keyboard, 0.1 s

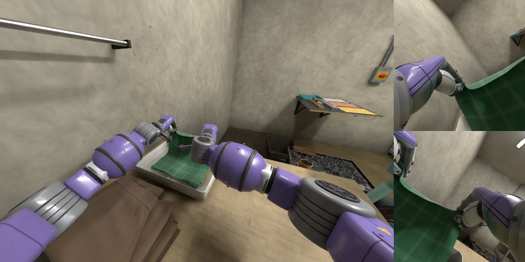R 54 304 548, 17 74 65, 19 -67 71, 0, tips 18 46 121, 22 56 126, 4 48 123, -12 47 121. L -120 294 629, 18 74 65, -19 67 -72, 0, tips 17 -48 121, 22 -55 127, 4 -50 125, -12 -47 121. Base. Head 7 26. Camera 444, 0 43 90, 100 0 0

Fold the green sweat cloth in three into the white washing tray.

R> a1 f2 s2 L> a2 f2 s2 e1
